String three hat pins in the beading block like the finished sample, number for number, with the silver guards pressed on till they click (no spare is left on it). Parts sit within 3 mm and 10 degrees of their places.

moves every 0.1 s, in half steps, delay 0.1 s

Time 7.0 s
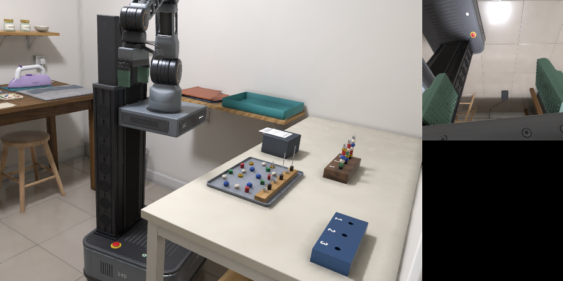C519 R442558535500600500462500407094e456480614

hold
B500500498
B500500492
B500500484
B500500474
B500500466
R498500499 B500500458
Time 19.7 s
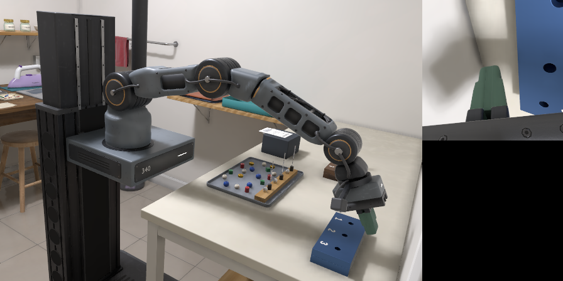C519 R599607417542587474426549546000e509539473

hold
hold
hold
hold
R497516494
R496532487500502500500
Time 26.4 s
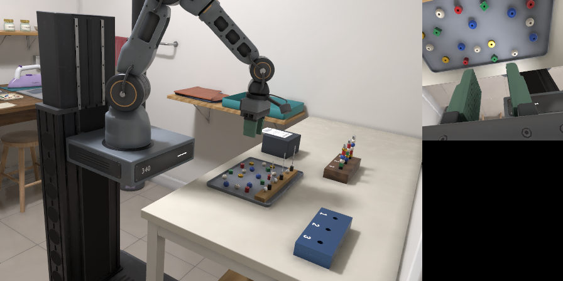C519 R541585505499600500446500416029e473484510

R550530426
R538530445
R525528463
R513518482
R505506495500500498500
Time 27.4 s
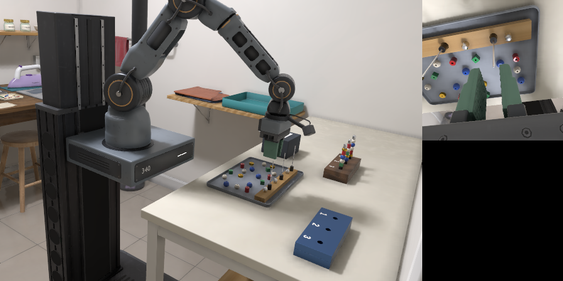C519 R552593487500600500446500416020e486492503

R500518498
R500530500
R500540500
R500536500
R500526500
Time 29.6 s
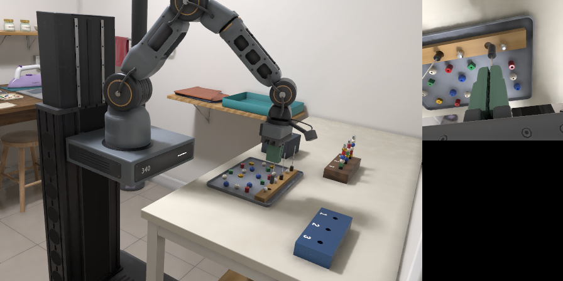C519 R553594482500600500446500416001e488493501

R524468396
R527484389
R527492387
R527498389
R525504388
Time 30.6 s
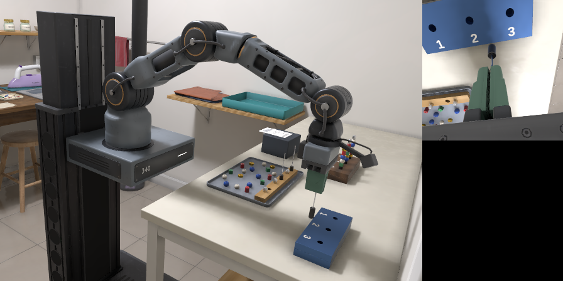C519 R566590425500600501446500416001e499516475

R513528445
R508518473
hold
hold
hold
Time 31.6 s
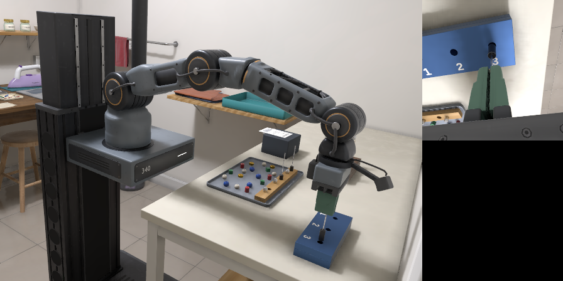C519 R569596415500600500446500416001e503532467

R500510500
R500512500
R500512500
R500512500
R500512500
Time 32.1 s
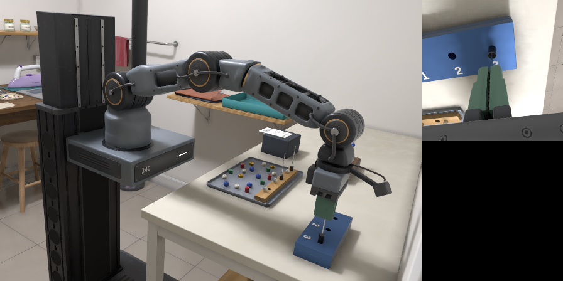C519 R568599415500600500446500416001e503533467

R500512500
R500512500
R500508500
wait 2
R500504500500500500519
hold
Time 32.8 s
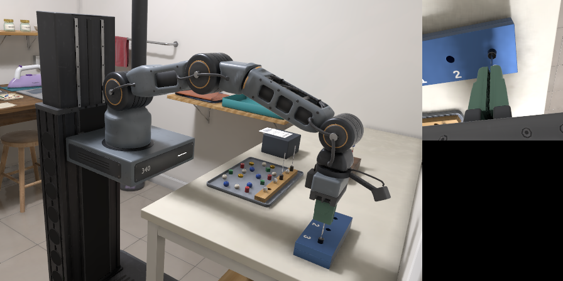C519 R568602415500600500446500416001e503534467

hold
hold
R500498500
hold
R500488500
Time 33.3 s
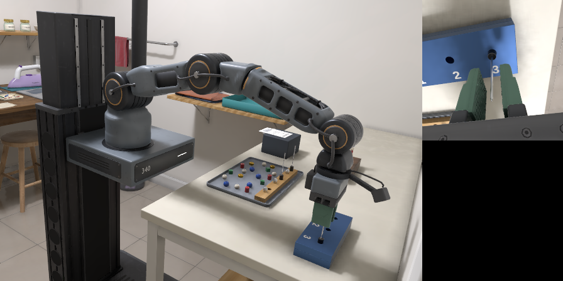C519 R568602415500600500446500416020e503534467

R500468500
R500452502
R499448506
R499456522
R497470550
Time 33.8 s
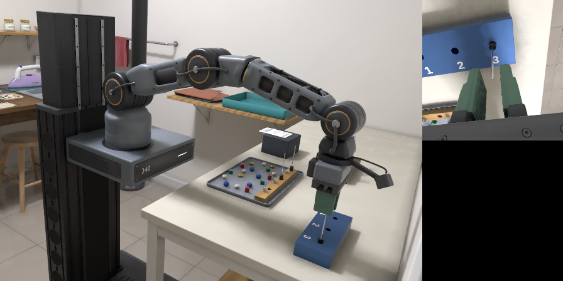C519 R569594416500600500446500416020e502530468

R496480576
R493488594
R492492604
R493494608
R494494606
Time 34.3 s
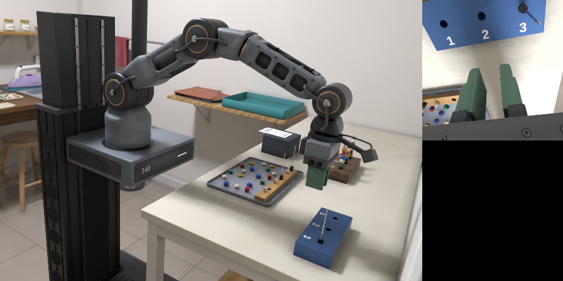C519 R567589435500600500446500416020e499513479

R494498606
R494500606
R494500606
R494500606
R494502606
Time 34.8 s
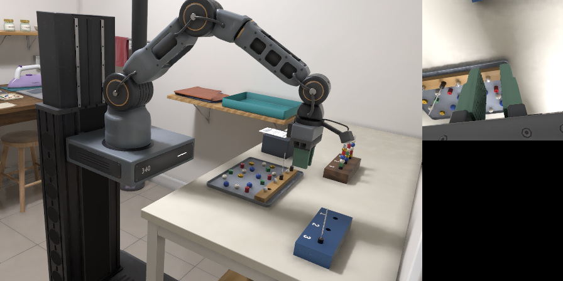C519 R566588463500600500446500416020e495501492

R494504606
R494506604
R492508604
R492512602
R494514588500502500500
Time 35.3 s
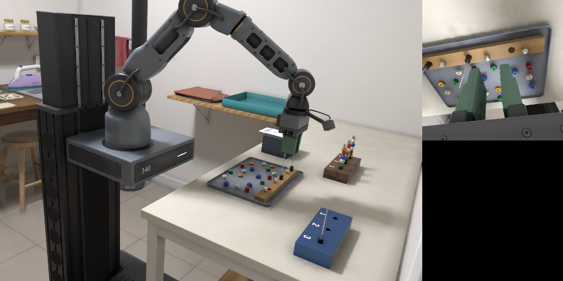C519 R565589491500600500446500416020e492496504

R497518566
R499516540
R500510518
hold
hold
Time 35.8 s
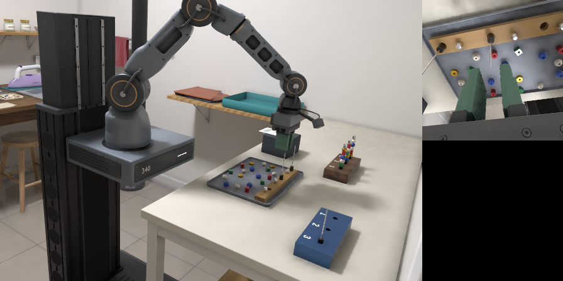C519 R564593506500600499446500416020e493496510

hold
hold
R503502496
R507506495
R506512497
R502518500
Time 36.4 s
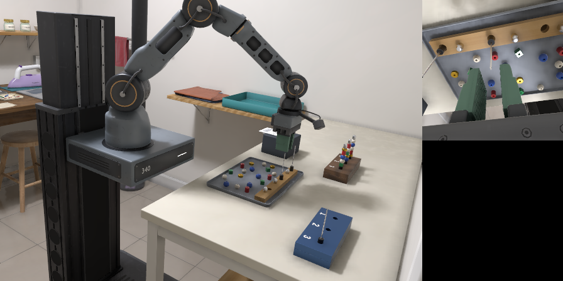C519 R565594505500600500446500416020e493497510

R500530500
R500540500
R500538500
R498526500
R500514500
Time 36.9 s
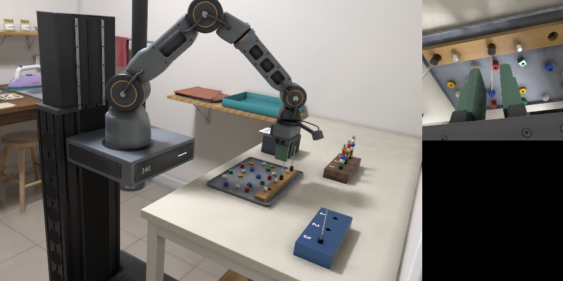C519 R565602506500600500446500416020e497500510

R500510500
hold
hold
R500500500500500500480
hold
hold
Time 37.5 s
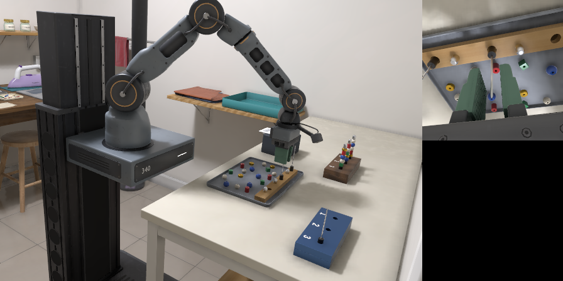C519 R565604506500600500446500416020e498501510

hold
hold
hold
hold
hold
R500482498
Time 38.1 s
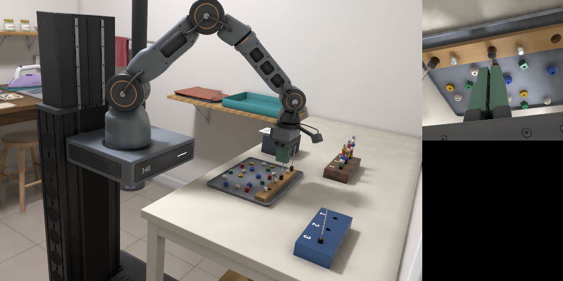C519 R565604506500600500446500416001e498501510

R501464494
R503462474
R509470449
R513478421
R515482405
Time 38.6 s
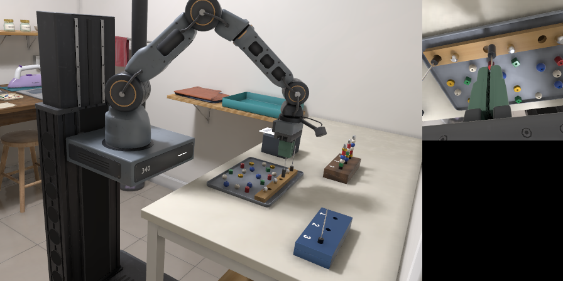C519 R566597500500600500446500416001e496499508

R518486395
R518488395
R518492394
R518492394500500500500
R518494394
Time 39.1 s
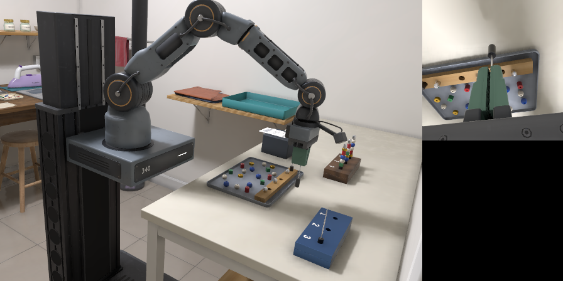C519 R570593474500600500446500416001e498503496

R518496395
R518498394
R518500395
R518504397
R517508403
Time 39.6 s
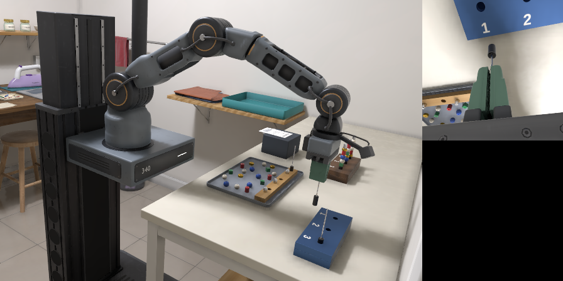C519 R574592446500600500446500416001e503515483

R512514423
R509518447
R505512475
hold
hold
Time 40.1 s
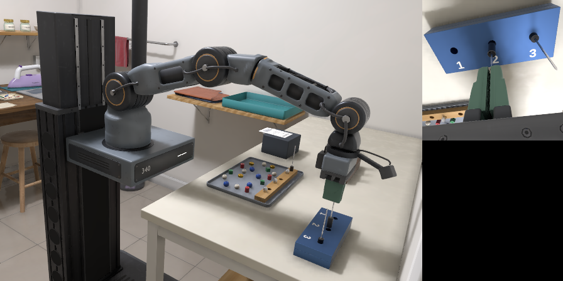C519 R577596429499600500446500416001e507531474

hold
hold
hold
hold
R500500500500498500500
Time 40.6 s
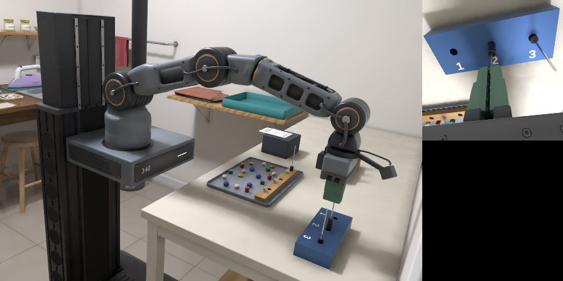C519 R577596429500600500446500416002e507530474

R500502500
R502506498
R502510498
R502512500
R500512500
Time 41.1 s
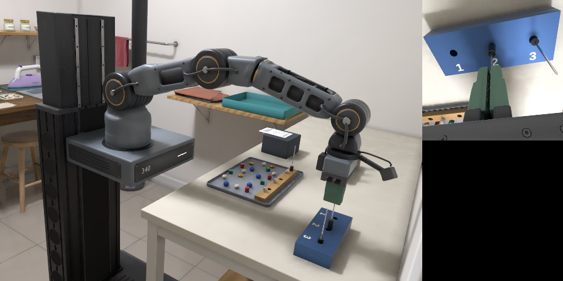C519 R578597429500600500446500416002e507531474

R500516500
R500522500
R500502500
hold
hold
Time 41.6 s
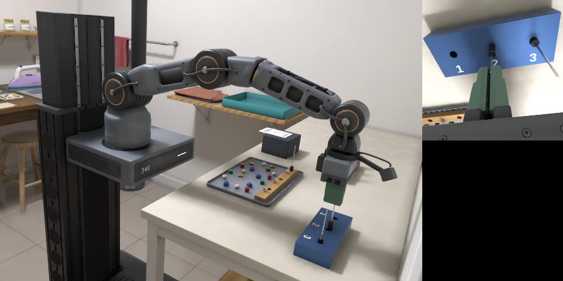C519 R578597429500600500446500416002e507532473

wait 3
R500498500
hold
R500496500
hold
hold
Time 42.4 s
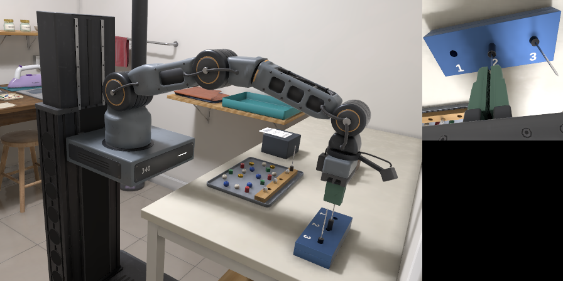C519 R578597429500600500446500416002e507532474

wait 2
R500502500
R500506500
R500510500
R498512500
R500516500
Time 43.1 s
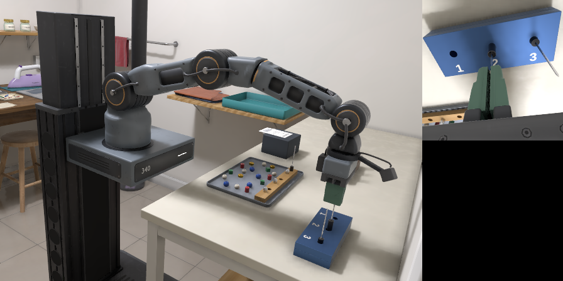C519 R578597429500600500446500416002e507532473

R500520500
R500502500
hold
hold
hold
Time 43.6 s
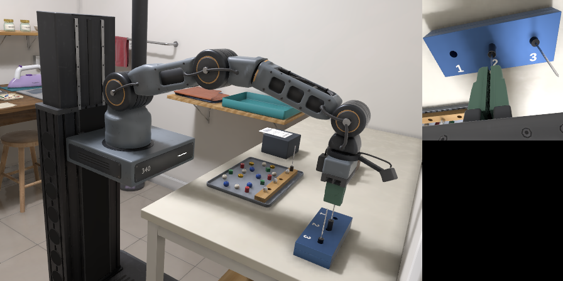C519 R578597429500600500446500416002e507531474

hold
hold
R500498500
hold
hold
R500498500
hold
R500498500
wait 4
R500502500
R500506500
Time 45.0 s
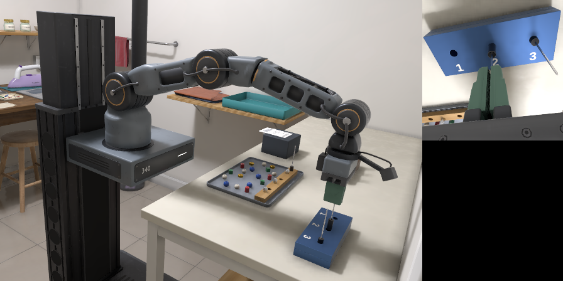C519 R578597429500600500446500416002e507531474

R500510500
R500512500
R500516500
R500522500
R500502500
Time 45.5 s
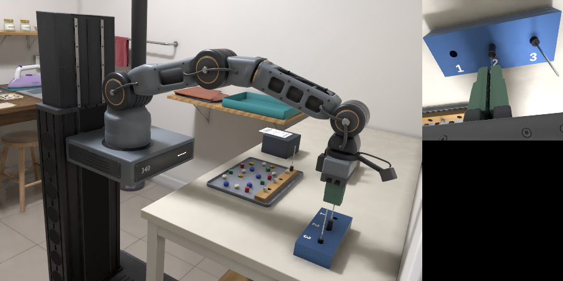C519 R578597429500600499446500416002e507532473

hold
hold
R500500500
hold
hold
R500496500
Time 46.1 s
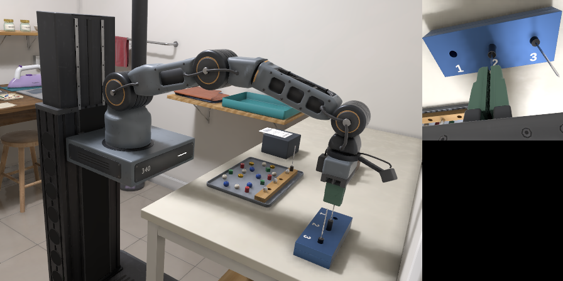C519 R578597429500600500446500416002e507532473

R498494500
hold
hold
hold
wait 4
R502502500
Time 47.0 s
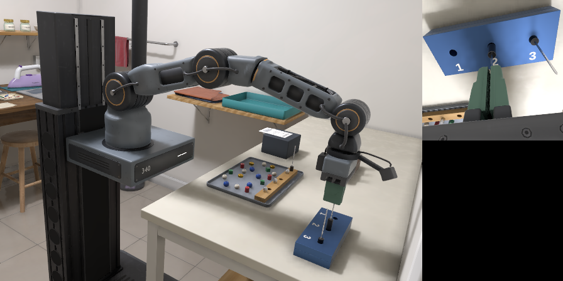C519 R577596429500600500446500416002e507531474

R502504500
R502508500
R500510500
R500512500
R500512500
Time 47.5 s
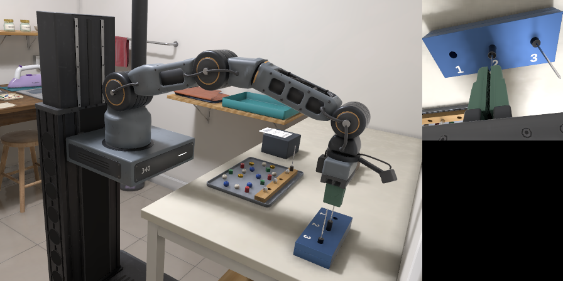C519 R578598429500600500446500416002e507532473

R500512500
R500512500
R500512500
R500512500
hold
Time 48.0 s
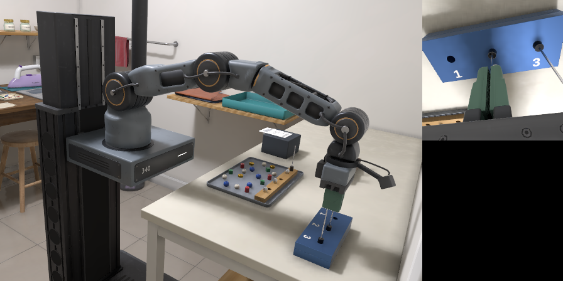C519 R578601429500600500446500416001e508533473

R500508500
hold
hold
R500500500
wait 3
R500500500500500500519
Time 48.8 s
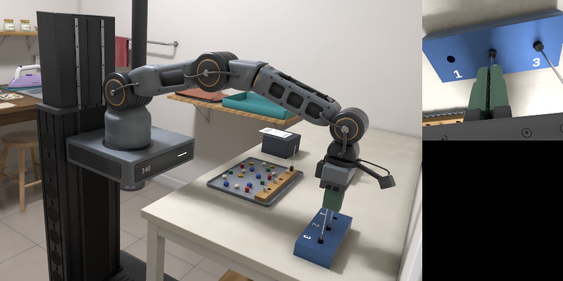C519 R578601429500600500446500416002e508533473

hold
hold
hold
hold
hold
R500498500
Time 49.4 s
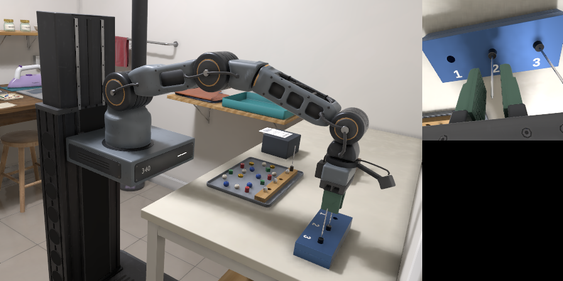C519 R578601429500600500446500416021e508533473

R500482500
R500464500
R499454506
R498454514
R498464542
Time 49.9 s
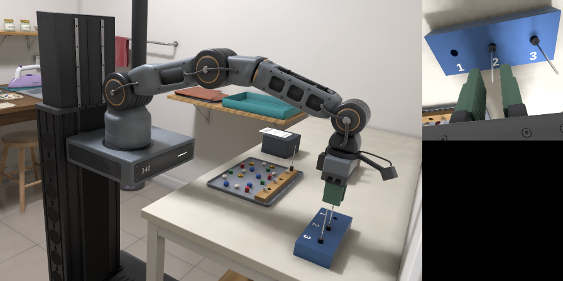C519 R578595429500600500446500416021e507530474

R499476570
R497486596
R498490607
R497492611
R497494611
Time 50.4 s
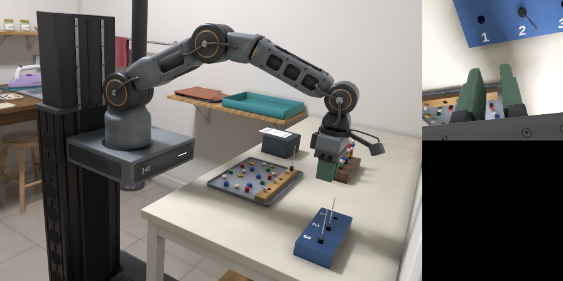C519 R577589448500600500446500416021e504515484

R497496611
R497498611
R497500611502502500500
R499502611
R499502611
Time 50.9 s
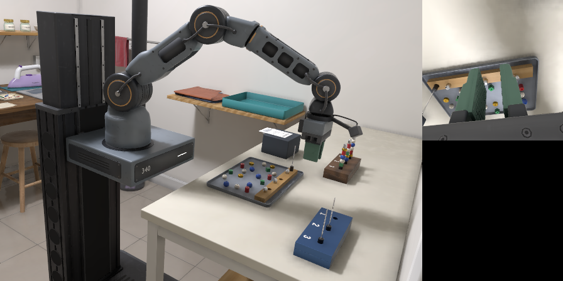C519 R577588477500600500446500416021e501506498

R497502611500500500500
R497504611
R497506611
R497510609
R498512605
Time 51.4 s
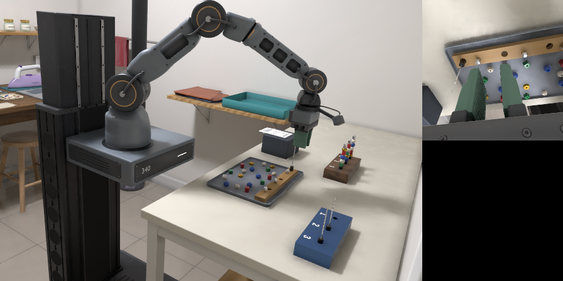C519 R577589506500600500445500416021e500503510

R499516585
R500518559
R500514530
R499506510
hold
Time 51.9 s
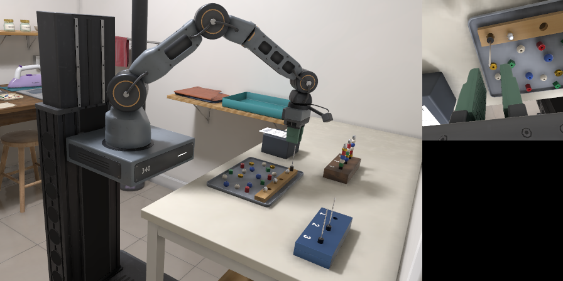C519 R576593525500600500446500416021e501504518

hold
R504502497
R509506495
R506512497
R502518498
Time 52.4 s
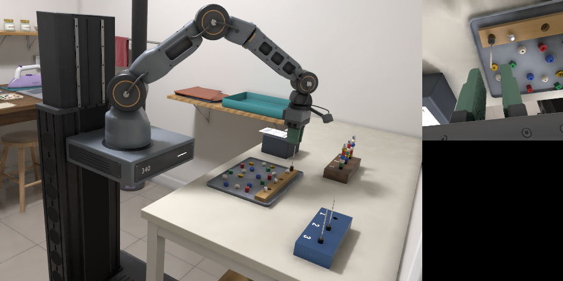C519 R577594525500600500446500416021e502505518

R500530500
R500540498
R500538500
R500526500
R500516500
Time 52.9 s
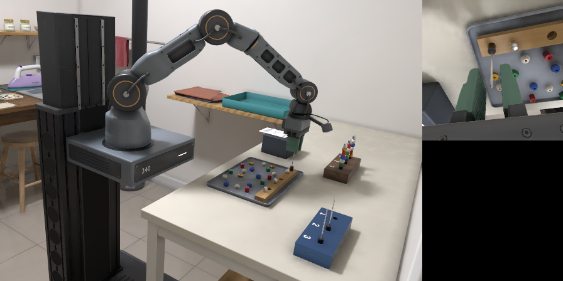C519 R577601525500600500446500416021e505508518

R500508500
R500504500
hold
R500500500500500500480
hold
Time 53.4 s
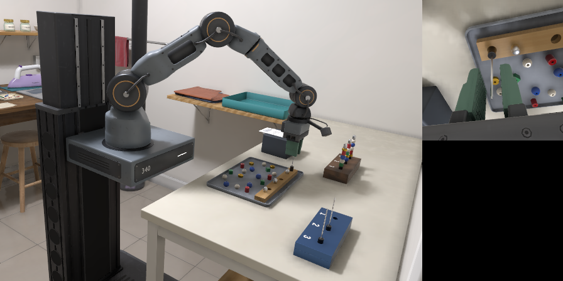C519 R577604525500600500446500416021e505509518

hold
hold
hold
hold
hold
hold
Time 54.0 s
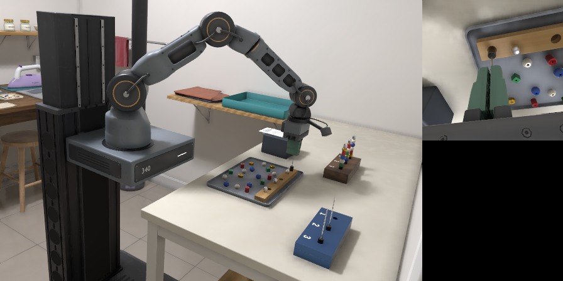C519 R577604525500600500446500416001e505509518

R500482498
R499464492
R502460468
R506470440
R512480413
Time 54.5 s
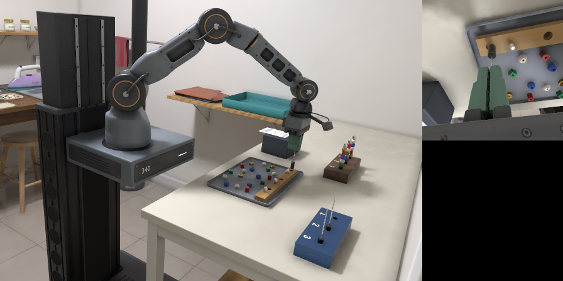C519 R577598522500600500446500416001e504507517

R512482399
R513486389
R513488389
R513492389
R513494389
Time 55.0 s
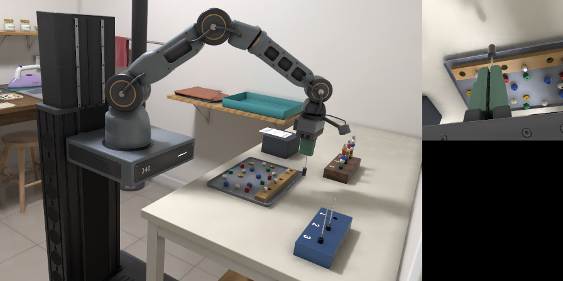C519 R581594496500600500446500416001e504508506

R513494387
R513496389
R513498389
R513500389
R513504389
